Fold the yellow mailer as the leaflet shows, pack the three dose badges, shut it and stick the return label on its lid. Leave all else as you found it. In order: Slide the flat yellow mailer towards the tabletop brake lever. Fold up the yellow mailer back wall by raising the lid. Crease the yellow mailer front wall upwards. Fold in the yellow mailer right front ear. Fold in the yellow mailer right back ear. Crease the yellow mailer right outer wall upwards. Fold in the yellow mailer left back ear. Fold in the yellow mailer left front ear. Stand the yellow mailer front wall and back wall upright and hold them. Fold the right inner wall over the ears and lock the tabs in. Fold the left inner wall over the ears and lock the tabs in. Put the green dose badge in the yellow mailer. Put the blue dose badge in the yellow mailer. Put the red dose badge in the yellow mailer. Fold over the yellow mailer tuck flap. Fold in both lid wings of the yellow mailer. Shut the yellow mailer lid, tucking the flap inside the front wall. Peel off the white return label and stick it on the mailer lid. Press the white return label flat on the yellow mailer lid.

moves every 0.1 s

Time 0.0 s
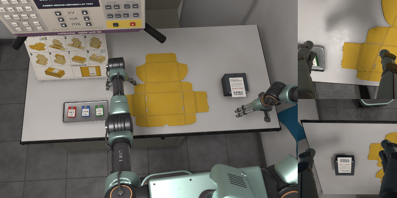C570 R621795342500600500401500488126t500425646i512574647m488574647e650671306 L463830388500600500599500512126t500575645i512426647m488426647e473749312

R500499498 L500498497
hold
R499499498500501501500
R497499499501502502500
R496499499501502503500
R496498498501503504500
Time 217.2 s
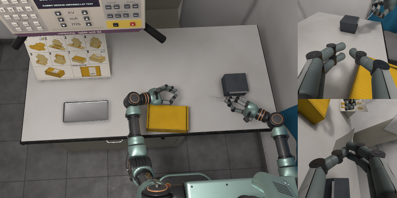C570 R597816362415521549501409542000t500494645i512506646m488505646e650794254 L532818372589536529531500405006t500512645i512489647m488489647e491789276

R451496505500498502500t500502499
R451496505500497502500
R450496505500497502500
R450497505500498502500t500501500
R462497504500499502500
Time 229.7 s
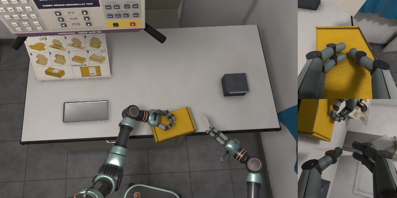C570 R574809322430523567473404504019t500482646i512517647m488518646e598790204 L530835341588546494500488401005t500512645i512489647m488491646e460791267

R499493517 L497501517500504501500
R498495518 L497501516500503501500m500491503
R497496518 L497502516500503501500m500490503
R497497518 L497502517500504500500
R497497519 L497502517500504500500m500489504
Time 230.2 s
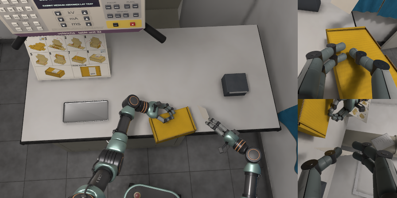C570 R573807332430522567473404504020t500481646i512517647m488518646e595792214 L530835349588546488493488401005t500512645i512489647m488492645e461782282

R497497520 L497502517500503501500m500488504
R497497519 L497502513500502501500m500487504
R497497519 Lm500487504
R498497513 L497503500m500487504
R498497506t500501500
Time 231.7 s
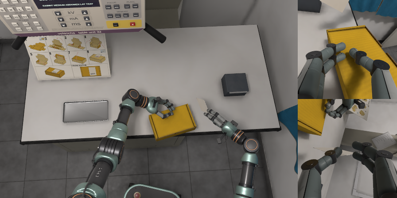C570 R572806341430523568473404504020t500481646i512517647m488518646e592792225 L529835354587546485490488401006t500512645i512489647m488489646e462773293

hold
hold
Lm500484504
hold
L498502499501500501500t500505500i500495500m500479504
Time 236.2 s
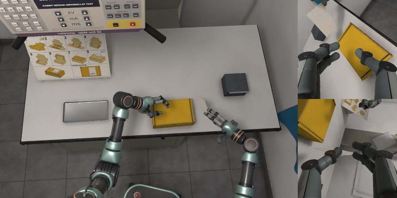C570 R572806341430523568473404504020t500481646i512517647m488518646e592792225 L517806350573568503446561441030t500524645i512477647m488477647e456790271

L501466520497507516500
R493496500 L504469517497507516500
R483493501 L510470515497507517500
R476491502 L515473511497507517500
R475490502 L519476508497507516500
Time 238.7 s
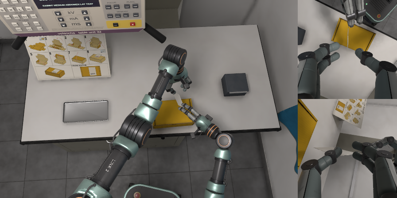C570 R540795344430523568473404504020t500481646i512517647m488518646e564796228 L534778363516597480410506457030t500524645i512477647m488477647e488736304

hold
R499499499
hold
L499500497
L501509495
L503519492
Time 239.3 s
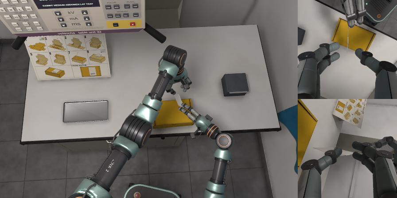C570 R540795344430523568473404504020t500481646i512517647m488518646e564796228 L534780362516597480410506457030t500524645i512477647m488477647e488738304

L503522491
L503520492
L502516494
L501514495
Rt500501500 L501512496
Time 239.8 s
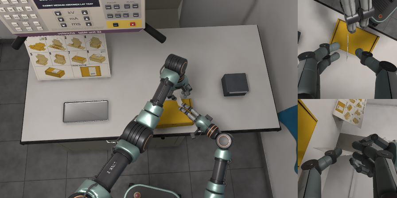C570 R540795344430523568473404504020t500481646i512517647m488518646e564796228 L536791359516597480410506457030t500524645i512477647m488477647e489745300

L501511496
L500507497
hold
L499499498
hold
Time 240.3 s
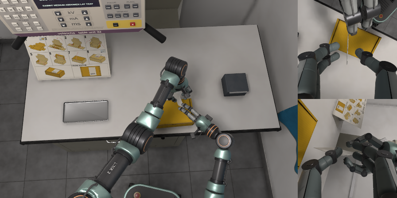C570 R540795344430523568473404504019t500482646i512517647m488518646e564796228 L536794358516597480410506457030t500524645i512477647m488477647e489746300

Rt500499500
hold
Lt500495500i500505500m500505500
hold
Lt500495500i500505500m500505500
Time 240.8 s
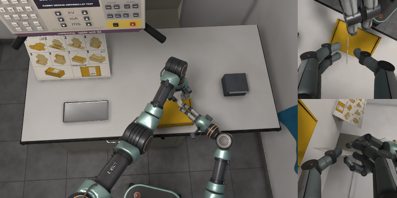C570 R540795344430523568473404504020t500481646i512517647m488518646e564796228 L536794358516597480410506457022t500520645i512481647m488481647e489746300

Lt500495500i500505500m500505500
Lt500495500i500505500m500505500
Lt500495500i500505500m500505500
Lt500495500i500505500m500505500
Lt500495500i500505500m500505500
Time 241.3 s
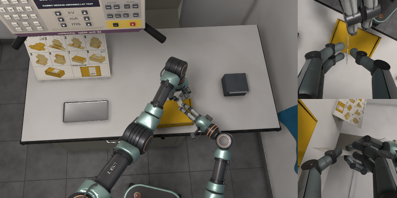C570 R540795344430523568473404504020t500481646i512517647m488518646e564796228 L536794358516597480410506457008t500513645i512488647m488488647e489746300

Lt500495500i500505500m500505500
Lt500495500i500505500m500505500
Lt500495500i500506500m500506500
Lt500499499i500502499m500502499
Lt500496498i500504498m500504498
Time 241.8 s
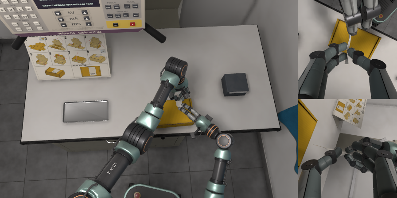C570 R540795344430523568473404504020t500481646i512517647m488518646e564796228 L536794358516597480410506457000t500508645i512493647m488493647e489746300

Rt500501499
hold
hold
hold
Rt500499500
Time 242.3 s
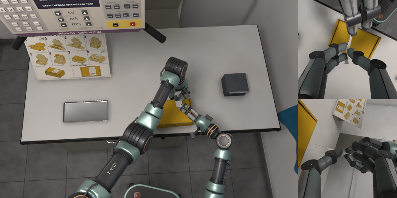C570 R540795344430523568473404504019t500482645i512517647m488518646e564796228 L536794358516597480410506457000t500507645i512493646m488494646e489746300

Rt500499501 L499498499
hold
L499499499
hold
hold
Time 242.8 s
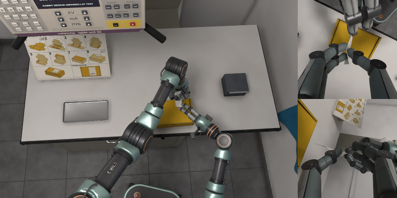C570 R540795344430523568473404504020t500481646i512517647m488518646e564796228 L537795358516597480410506457000t500507645i512493646m488494646e489746300

R500500496
R501500494
R502500494
R501500494
R500500496
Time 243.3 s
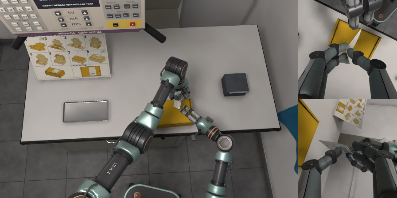C570 R541795342430523568473404504020t500481646i512517647m488518646e565796226 L537794358516597480410506457000t500507645i512494646m488494646e489746300

hold
hold
R510495489t500505500i500495500m500496500
R520493480499500501500
R523496480495502504500t500506500i500495500m500496500
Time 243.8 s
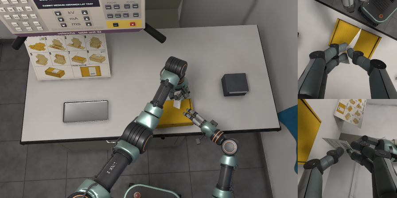C570 R547794337430523567474404506012t500485646i512514647m488515646e570797222 L536794359516597480410506457000t500507645i512494646m488494646e489746300

R520501486490504508500t500501500i500499500m500500501 L500499497500500499500
R514505494487504510500t500506498i500496499m500496499 L498502497501497494500
R508507500487504510500t500501500i500499500m500497500 L496505497502494488500
R505507503486504510500t500504499i500497499m500497499 L495507497503493485500
R504507502486505510500t500499500i500500501m500499500 L496507496503493485500
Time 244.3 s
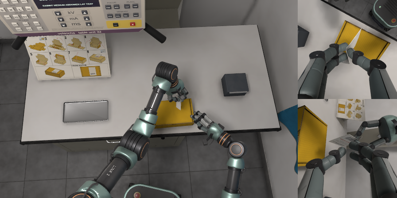C570 R553797335431527567494405532005t500489645i512511646m488511646e578796219 L536797358535593486417524450000t500507645i512494646m488494646e486758295

R505508502486505511500t500499500 L497507495502493485500
R506508502487504511500t500498501 L498506495502493485500
R506507502487504510500 L498507495503493485500
R506508502486505510500i500500499 L498508496503493485500
R505508502486505510500 L497507496503493485500
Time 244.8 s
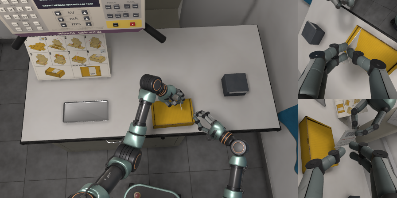C570 R557802337431530566516418555007t500487646i512511647m488511646e581795221 L536801356561580496434548442000t500507645i512494646m488494646e478774285

R505508503487504510500 L497507496502493485500
R506507503487504510500 L498507495502493484500
R506508503486505510500 L498507496503492484500
R506508502486505510500 L498507496503492485500
R506507502487504510500 L498507496503493485500
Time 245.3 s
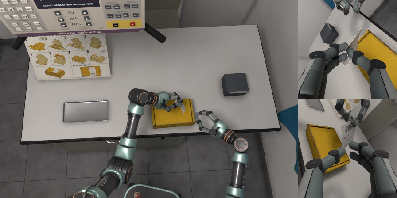C570 R560807339430533563536440571007t500487646i512511646m488511646e583795224 L536804354580559510459566437000t500507645i512494646m488494646e470785274

R506508502486504511500 L498508496503493485500
R506508502486505511500 L499508495502493485500
R506508503486505510500 L499508495503493484500
R506508503486504510500 L498507495503493484500
R506508502487504510500 L498507496502493485500
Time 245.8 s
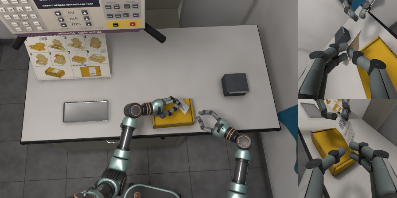C570 R564812341428535560552469580007t500487646i512511646m488511646e586793228 L535808353591533524489577437000t500507645i512494646m488494646e463792262

R506507502487505510500 L499508496503493485500
R505507502486505510500 L499508496503493485500
R505508502486504510500 L499508495503493485500
R506508503486504510500 L499508495503493485500
R506507503488504510500 L500507496502493486500
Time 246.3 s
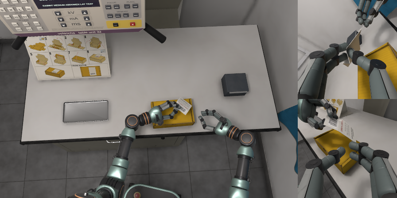C570 R567817342426536557561501579007t500487646i512511646m488511646e588791232 L535813351593505537519579441000t500507645i512494646m488494646e461795254

R503504501493503506500 L499504497501495491500
L499500499
hold
R499499499500500500500
hold
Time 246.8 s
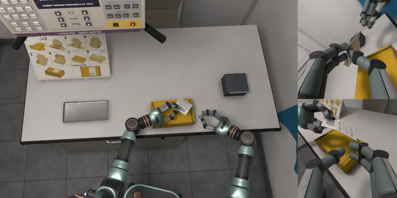C570 R568818343426535557563507578007t500487646i512511646m488511646e588791233 L535813351592500540525578442000t500507645i512494646m488494646e461795253

hold
hold
L500498499
hold
L500499499
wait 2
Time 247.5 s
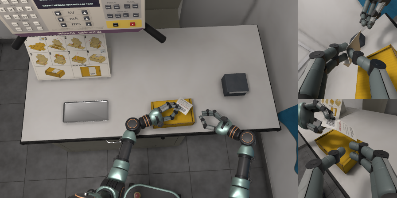C570 R568818343426535557563507578007t500487646i512511646m488511646e588791233 L535813351592500540525578442000t500507645i512494646m488494646e462795253

hold
B500498502
B500491509
B500481518
R502499499500500500500 B500471527
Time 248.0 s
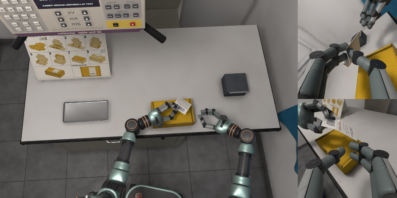C570 R567818344424536554560507580007t500487646i512511646m488511646e591791235 L534813351590500543527578443000t500507645i512494646m488494646e464795251

B500462536
B500453544
B500446550
B501442555
B502438559
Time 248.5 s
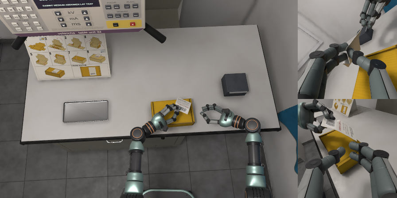C570 R570818349415536539544507590007t500487646i512511646m488511646e611791245 L536813350581500559537578449000t500507645i512494646m488494646e483795239

B502435563
B502432565
B502433564
B502434564
B502439559
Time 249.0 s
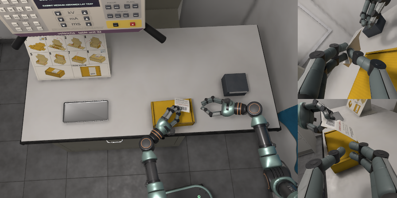C570 R570818356408535517521507598007t500487646i512511646m488511646e635791266 L537813349564501577548578460000t500507645i512494646m488494646e512795229

B501441557
R498499499 B501447551
B501454544
B500463535
B499471528
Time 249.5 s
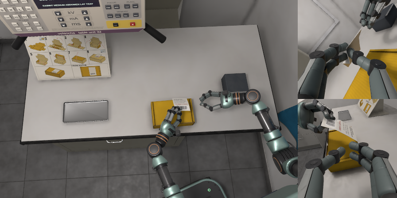C570 R569818362406535501504507600007t500487646i512511646m488511646e649791285 L537813349550501587554578468000t500507645i512494646m488494646e535795226

B500482518
B500491508
hold
hold
Li500501500m500503499
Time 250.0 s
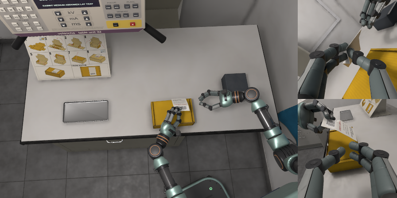C570 R568818362407536499502507600007t500487646i512511646m488511646e651791288 L537813349548500588555578470000t500507645i512494646m488494646e539795226

hold
hold
Li500502499
hold
hold
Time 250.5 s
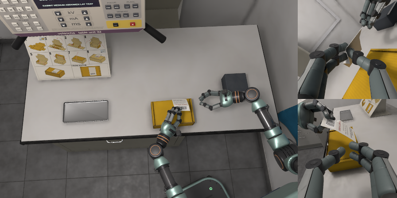C570 R568818362407536499502507600007t500487646i512511646m488511646e651791288 L537813349548500588555578470000t500507645i512494646m488495646e539795226

L496509500501498499500
R498499499 L493519501502497499500t500497499
R488501499 L493521501501497499500
R477503500 L494519500501498499500
R472504500 L496516498500499500500
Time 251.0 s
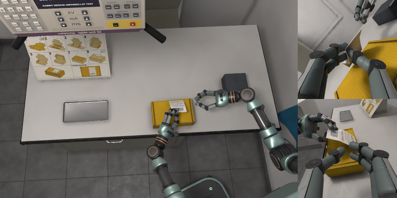C570 R561819363407535499502507600007t500487646i512511646m488511646e647791289 L534823350544498590557578474000t500507645i512494646m488495646e536794228

R472504499 L498512497
R472504499 L501509495499500500500
R473504499 L502507493497500500500
R475505499 L502507493495500499500
R478508499 L501506494494500499500
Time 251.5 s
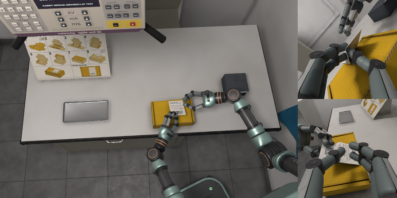C570 R547822363406535499502507600007t500487646i512511646m488511646e634789291 L534829347544503590558576469000t500507645i512494646m488495646e536795227

R481510499 L501506495490500499500
R484512498 L500506495488500499500
R485512498 L500503496492500499500
R487511498 L500500498497500500500
R492507499
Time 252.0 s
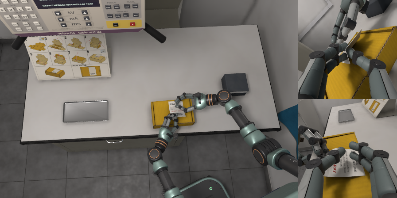C570 R538829362407535499502507600007t500487646i512511646m488511646e627786294 L534831346544514588558570459000t500507645i512494646m488495646e537795225

hold
R501499499
hold
hold
hold
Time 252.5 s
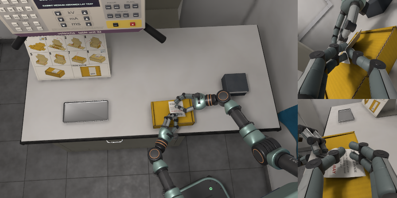C570 R538829362407536499502507600007t500487646i512511646m488511646e626785294 L534831346544514588558570459000t500507645i512494646m488495646e537795225

hold
R501498500
hold
hold
hold
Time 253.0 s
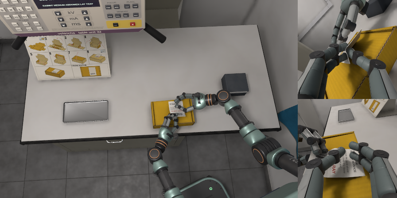C570 R538829362407536499502507600007t500487646i512511646m488511646e626785294 L534831346544514588558570459000t500507645i512494646m488495646e537795225

R500505498
R500511498
R500512499 L500499500
R500510499 L500499501499500500500
R500507499 L500500501
